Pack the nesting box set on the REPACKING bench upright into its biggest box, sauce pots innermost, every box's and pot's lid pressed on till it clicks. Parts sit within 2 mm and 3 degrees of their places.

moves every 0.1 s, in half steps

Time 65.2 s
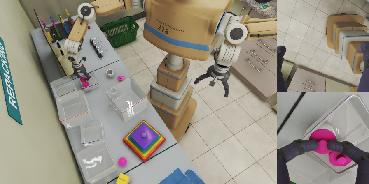C556 R397763456499600500593500462013t500485630i500514631e423662494 L579691382500600500415500552126t500575646i500426647e632610390

Rt500497500i500503500
hold
hold
Rt500499500
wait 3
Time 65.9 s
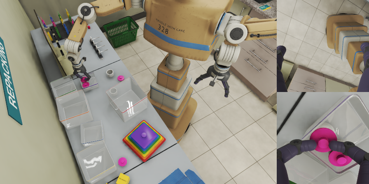C556 R397763456500600500593500462019t500482630i500517631e423662494 L579691382500600500415500552126t500575646i500426647e632610390

R503482502
R510470503500502500500
R531470506500508500500
R555478509500514500500
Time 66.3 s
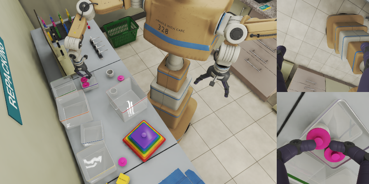C556 R401758456499600500591501459019t500481630i500517631e422659497 L579691382500600500415500552126t500575646i500426647e632610390

R579488511500518500500
R597498512501522498500e496496523
R601502512501524498500e498498511
R605502514501526498500
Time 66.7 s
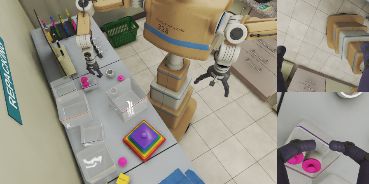C556 R421758459499600500583501444019t500481630i500517631e421657503 L579691382500600500415500552126t500575646i500426647e632609390

R605502514499526497500
R605502514498526499500
R605504514501526498500
R601504512499526497500
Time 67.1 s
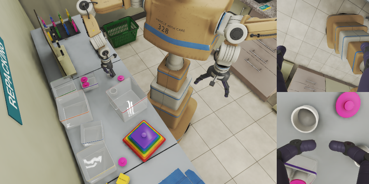C556 R444759462500600500570500429019t500481630i500517631e421661502 L579691382500600500415500552126t500575646i500426647e632609389

R596504514499524497500
R584506511501520498500
R556516507500514500500e511516465
R527522506
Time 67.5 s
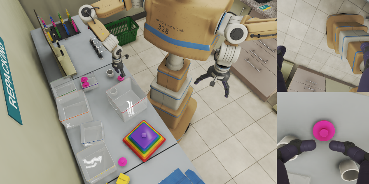C556 R459762463499600500561500420019t500481630i500517631e424665494 L579691382500600500415500552126t500575646i500426647e632609390

R510514503501502498500
hold
hold
R501498503
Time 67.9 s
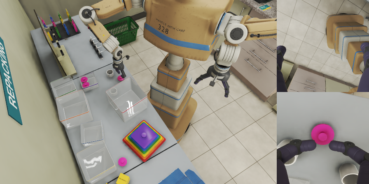C556 R460763463500600500560500420019t500481630i500517631e424666493 L579691382500600500415500552126t500575646i500426647e632610390

R501500503t500497500i500504500
R499508502
R498518499499500502500t500497500
R500526500
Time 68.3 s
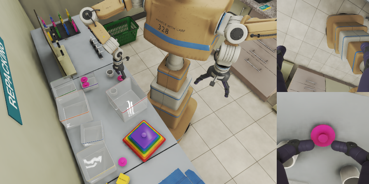C556 R459767463500600500560500420026t500478630i500521631e425668493 L579691382500600500415500552126t500575646i500426647e632610390

R502528501
R502522501
R501516503
hold
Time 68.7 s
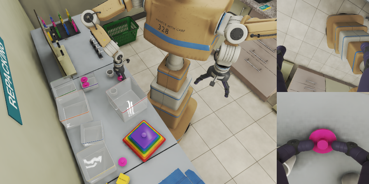C556 R459772463500600500560500420027t500478630i500521631e426671493 L579691382500600500415500552126t500575646i500426647e632610390

R501500503
R502498501
hold
hold
hold
R499498502
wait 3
Rt500507500i500495500
hold
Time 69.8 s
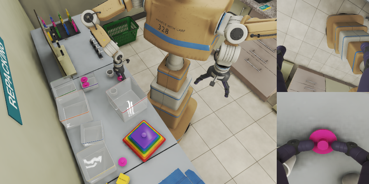C556 R459772463500600500560500420024t500479630i500520631e426672493 L579691382500600500415500552126t500575646i500426647e632610390

Ri500495500
Ri500495500
Rt500502500i500495500
Rt500498499i500498499
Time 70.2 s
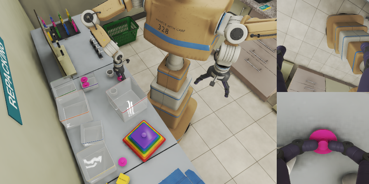C556 R459772463500600500560500420014t500484630i500515631e426672493 L579691382500600500415500552126t500575646i500426647e632610390

Rt500502498i500494497
Rt500505496i500490494
R502492501t500506496
R502478501t500508497i500489495
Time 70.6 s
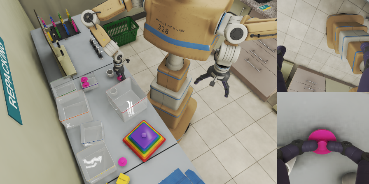C556 R459771463500600500560500420012t500484629i500513630e426671493 L579691382500600500415500552126t500575646i500426647e632610390

R494460506
R485442510500496500500
R466440520500490500500
R443454532500484500500i500488494
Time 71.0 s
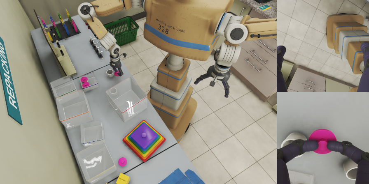C556 R453759466500600499564500423012t500485630i500514630e422664498 L579691382500600500415500552126t500575646i500426647e632610390

R431468536500482500500e483466571
R434484534500484500500
R451500525500488500500
R473514515502492501500
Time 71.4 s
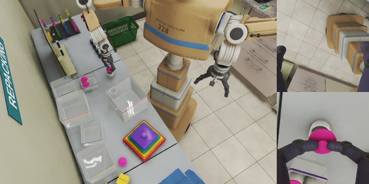C556 R440758472500600499572499431012t500485630i500514631e419660513 L579691382500600500415500552126t500575646i500426647e632609389

R490516506
R499508502
hold
hold
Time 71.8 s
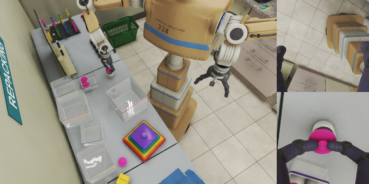C556 R440760473500600500573500431012t500485630i500514631e420661513 L579691382500600500415500552126t500575646i500426647e632609389

hold
R503510499
R505522499501498498500
R503522499
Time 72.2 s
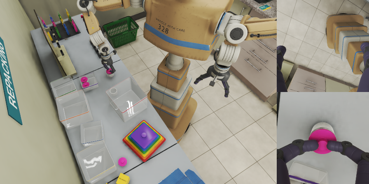C556 R440763472501600500573500432012t500485630i500514631e420662512 L579691382500600500415500552126t500575646i500426647e632609389

R502520501500500500500
R502516501
R503518502
R501522503
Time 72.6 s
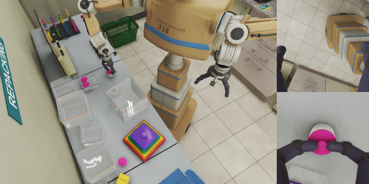C556 R440765472500600500573500432013t500484628i500513628e420664511 L579691382500600500415500552126t500575646i500426647e632609389

R501526503
R501526503
hold
hold
R501514503
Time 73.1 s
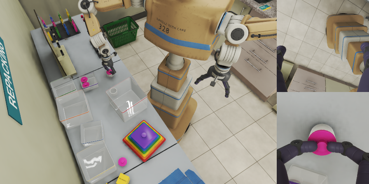C556 R440766472500600500573500432013t500484627i500513627e420664511 L580691382500600500415500552126t500575646i500426647e632609389

R501502503
R501486503
R501470503
R497444498500498500500
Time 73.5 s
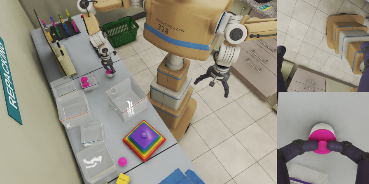C556 R440763472500600500573500432012t500485630i500513630e420663512 L579691382500600500415500552126t500575646i500426647e632609389

R488426489500494500500t500507496i500488493e496460502
R469430470500486500500e498460492
R448446454500478500500e500468477
R434468442500474500500e502480460
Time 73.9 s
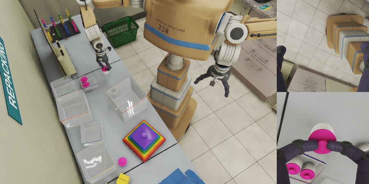C556 R433749466501600500580499440012t500485630i500513630e419655511 L579691382500600500415500552126t500575646i500426647e632610390

R429486439499472502500e504488449
R431494440499472502500
R439498446499476502500
R457498462499482502500
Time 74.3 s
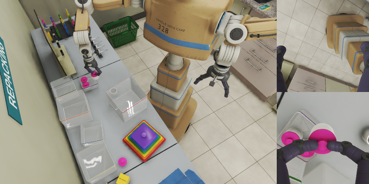C556 R418748453501600500590499457012t500485630i500513630e421653500 L579691382500600500415500552126t500575646i500426647e632609389

R473498475499488502500
R485498489499494502500
hold
hold
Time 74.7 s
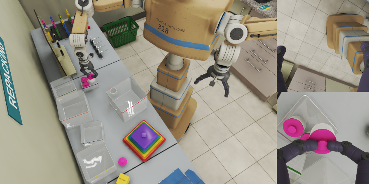C556 R413748449501600500593499462012t500485630i500513630e422653497 L579691382500600500415500552126t500575646i500426647e632609389

hold
R502508501501500503500
R502520501502500504500
R502522501
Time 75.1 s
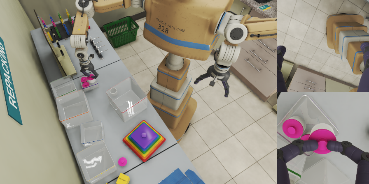C556 R413750449499600501593501462012t500485630i500513630e422654495 L579691382500600500415500552126t500575646i500426647e632609389

R504520500
R503524502
R502528501
R502532501
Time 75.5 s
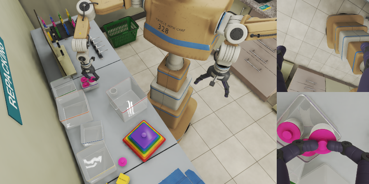C556 R414756449499600501593501462012t500485630i500513630e423658494 L579691382500600500415500552126t500575646i500426647e632609389

R502532501
R501524503
R501514503
R502506501
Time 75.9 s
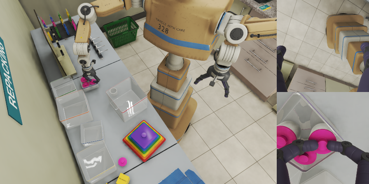C556 R413762449499600501593501462012t500485630i500513630e424662492 L579691382500600500415500552126t500575646i500426647e632609389

hold
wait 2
R502498501500500500500t500504498i500494496
Rt500501500i500499500
Rt500498500i500502500
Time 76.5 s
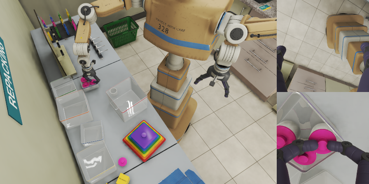C556 R413763449500600501593501462012t500484630i500514630e424662492 L579691382500600500415500552126t500575646i500426647e632609389

Rt500497500i500503500
hold
hold
R502498504
Ri500501500
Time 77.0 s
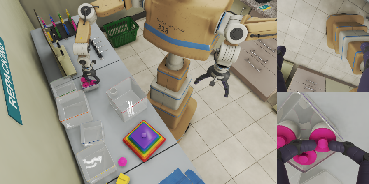C556 R413763449499600501593501462018t500482630i500516630e424662492 L579691382500600500415500552126t500575646i500426647e632609389

Ri500501500
hold
hold
R502484501500502500500
R504470498500504500500
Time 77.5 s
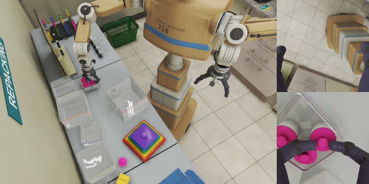C556 R413761449499600501592501461019t500481630i500517630e424661493 L579691382500600500415500552126t500575646i500426647e632609389

R507466492500512500500i500501500
R508466486500522500500
R511460481500532500500
R512456479500536500500
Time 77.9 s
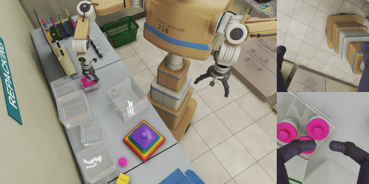C556 R415753445499600501583501444020t500481630i500518630e424658492 L579691382500600500415500552126t500575646i500426647e632609389

R513454477500536500500
R513454477500536500500e507478476
R513454477498536499500e506472478
R511460481498534499500e507472479
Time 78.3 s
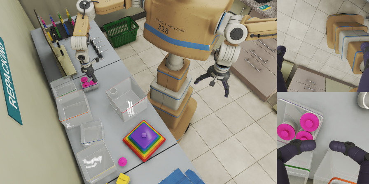C556 R417744440500600500565500424020t500481630i500518630e425653489 L579691382500600500415500552126t500575646i500426647e632609389

R509468484500526500500e509478480 Le497500498
R507480492500516500500e508486486
R505488499500508500500
hold
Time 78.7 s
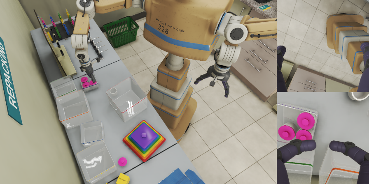C556 R418740438500600500556500417020t500481630i500518630e426649487 L579691382500600500415500552126t500575646i500426647e632609390

hold
hold
R502498501
B504502505
B510504515
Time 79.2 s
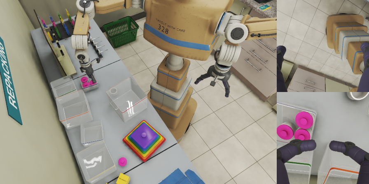C556 R419740436500600500557500418020t500481630i500518630e426649485 L580691382500600500414500551126t500575646i500426647e633609389

B517507525
B523510534
B529512541
B533514548
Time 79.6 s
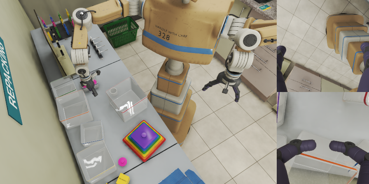C556 R423740408500600500566500425020t500481630i500518630e425650462 L590691373500600500409500541126t500575646i500426647e640609387

B537516554
B540517558
B539518558
B539518558
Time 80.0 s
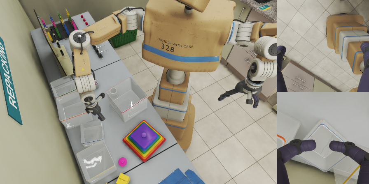C556 R437740367500600500578500438020t500481630i500518630e429649422 L607691362500600500403500525126t500575646i500426647e654609385

B539517557
B536516553
B532514547
B528512541
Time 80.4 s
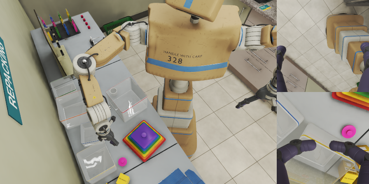C556 R455740334500600500587500451020t500481630i500518630e439649385 L624691355500600500400500509126t500575646i500426647e668609385

B521509531
B516507523
B508503513
hold
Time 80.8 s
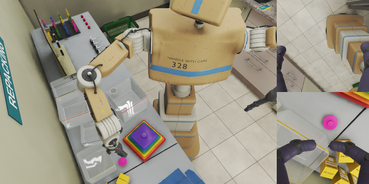C556 R464740322500600500590500456020t500481630i500518630e445649369 L631691353500600500400500503126t500575646i500426647e674609387

hold
hold
hold
hold
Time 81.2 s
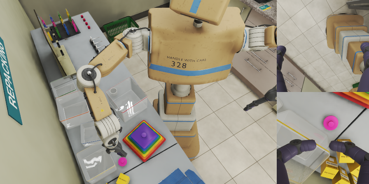C556 R463740322500600500590500456020t500481630i500518630e446649369 L631691354500600500400500503126t500575646i500426647e673609386

hold
hold
hold
R501488502
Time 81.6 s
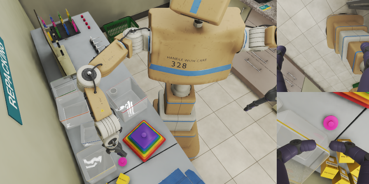C556 R463740323500600500590500456020t500481630i500518630e446649369 L631691354500600500400500503126t500575646i500426647e673609386

R503482501500502500500
R507498500500510500500e514492492
R511520498500516500500e518504487
R517542493500524500500
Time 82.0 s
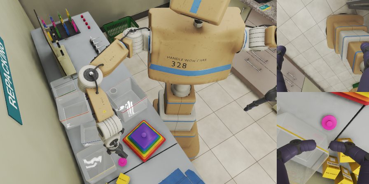C556 R465742321500600500585500448020t500481630i500518630e447649368 L631691354500600500400500503126t500575646i500426647e673609386

R520562491500532500500
R518576492498528501500
R513582495497520499500
R507568500497512499500
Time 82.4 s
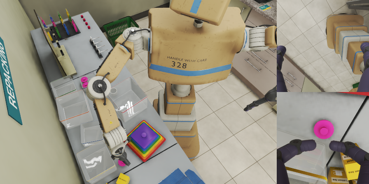C556 R469759319500600500574500433020t500481630i500518630e453660364 L631691353500600500400500503126t500575646i500426647e673609386

R504544502
R501520502
R499502503500500500500
hold
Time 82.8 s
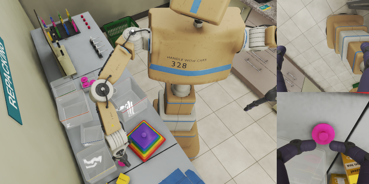C556 R469764319500600500573500432020t500481630i500518630e455664364 L631691354500600500400500503126t500575646i500426647e674609386

hold
R501508502t500496500i500504500
R501518502
R501524502t500497500
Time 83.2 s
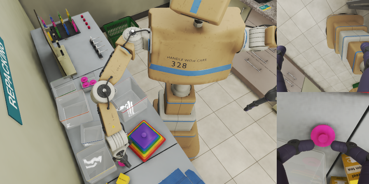C556 R469767319500600500574500432026t500478630i500521630e457666363 L631691354500600500400500503126t500575646i500426647e673609386

R501526502
R501522502
R499514503
R500506504
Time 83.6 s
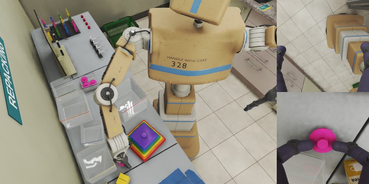C556 R469771319500600500574500432027t500478630i500522630e459670363 L631691354500600500400500503126t500575646i500426647e673609386

hold
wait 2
Rt500507500i500495500
hold
hold
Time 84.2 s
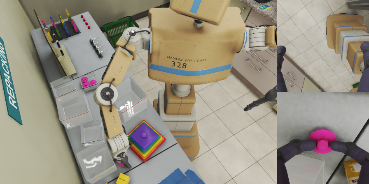C556 R469772319500600500574500432019t500483630i500519630e459670363 L631691354500600500400500503126t500575646i500426647e673609386

Ri500495500
Rt500501500i500495500
Rt500497500
Rt500500499i500497498
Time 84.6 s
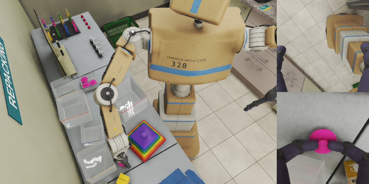C556 R469771319500600500574500432014t500484630i500515631e459670363 L631691354500600500400500503126t500575646i500426647e673609386

Rt500504497i500494496
Rt500508496i500491494
hold
R502490503t500508497i500490495
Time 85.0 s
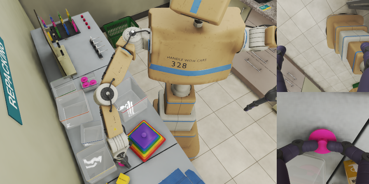C556 R469772319500600500574500432012t500485629i500513629e459670363 L631691354500600500400500503126t500575646i500426647e673609386

R500476504
R501462513500494500500i500489495
R503454528500486500500
R505452544500478500500
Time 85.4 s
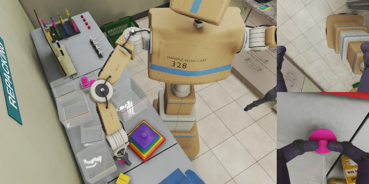C556 R469765322500600500577500436012t500485629i500514630e453665365 L631691353500600500400500503126t500575646i500426647e673609386

R505454553500470500500
R507456559502466499500
R508458560502466499500
R508458560502466499500
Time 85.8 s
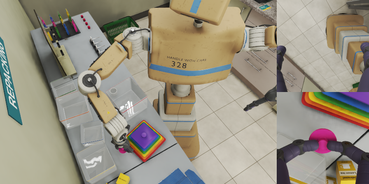C556 R471755334500600499590500457012t500485630i500514630e443658371 L631691354500600500400500503126t500575646i500426647e673609386

R509458559502466499500
R509458562502466499500e474468522
R508458560501466502500
R509456562501466502500
